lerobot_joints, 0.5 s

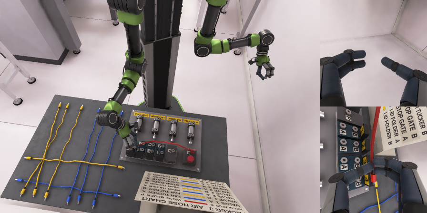R joints 41 -6 102 28 -109 -25, 453 -359 142, 72 25 -64, 68 -44 59, 0, tips 0 -9 130, 12 7 132, -12 7 131. L joints 64 -9 120 20 -99 -74, 382 480 244, 87 -17 -47, -43 21 -88, 31, tips 0 24 129, 12 -24 130, -12 -24 130. Torso joints 780. Base. Camera 772 -381 1073, -46 21 -86, 38 92 2
{"right_j1.pos": 41.2, "right_j2.pos": -5.9, "right_j3.pos": 102.3, "right_j4.pos": 27.7, "right_j5.pos": -108.7, "right_j6.pos": -25.3, "right_grip.pos": 0, "right_thumb_x.pos": 0.0, "right_thumb_y.pos": -8.7, "right_thumb_z.pos": 130.3, "right_index_x.pos": 11.5, "right_index_y.pos": 7.0, "right_index_z.pos": 131.6, "right_middle_x.pos": -11.5, "right_middle_y.pos": 6.8, "right_middle_z.pos": 131.0, "left_j1.pos": 63.8, "left_j2.pos": -8.9, "left_j3.pos": 119.6, "left_j4.pos": 20.4, "left_j5.pos": -99.2, "left_j6.pos": -73.9, "left_grip.pos": 24, "left_thumb_x.pos": 0.0, "left_thumb_y.pos": 24.2, "left_thumb_z.pos": 129.4, "left_index_x.pos": 11.5, "left_index_y.pos": -23.5, "left_index_z.pos": 130.1, "left_middle_x.pos": -11.5, "left_middle_y.pos": -23.5, "left_middle_z.pos": 130.2, "t1.pos": 780.5, "forward.pos": 0.0, "left.pos": 0.0, "turn_left.pos": 0.0}

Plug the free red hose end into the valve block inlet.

{"right_j1.pos": 41.2, "right_j2.pos": -5.2, "right_j3.pos": 101.3, "right_j4.pos": 27.6, "right_j5.pos": -108.5, "right_j6.pos": -25.3, "right_grip.pos": 0, "right_thumb_x.pos": 0.0, "right_thumb_y.pos": -3.7, "right_thumb_z.pos": 127.3, "right_index_x.pos": 11.5, "right_index_y.pos": 2.1, "right_index_z.pos": 129.2, "right_middle_x.pos": -11.5, "right_middle_y.pos": 3.7, "right_middle_z.pos": 129.1, "left_j1.pos": 62.9, "left_j2.pos": -9.0, "left_j3.pos": 119.8, "left_j4.pos": 20.0, "left_j5.pos": -99.0, "left_j6.pos": -73.2, "left_grip.pos": 25, "left_thumb_x.pos": 0.0, "left_thumb_y.pos": 24.4, "left_thumb_z.pos": 129.5, "left_index_x.pos": 11.5, "left_index_y.pos": -23.8, "left_index_z.pos": 130.3, "left_middle_x.pos": -11.5, "left_middle_y.pos": -23.8, "left_middle_z.pos": 130.3, "t1.pos": 780.4, "forward.pos": -72.9, "left.pos": 64.8, "turn_left.pos": 0.0}
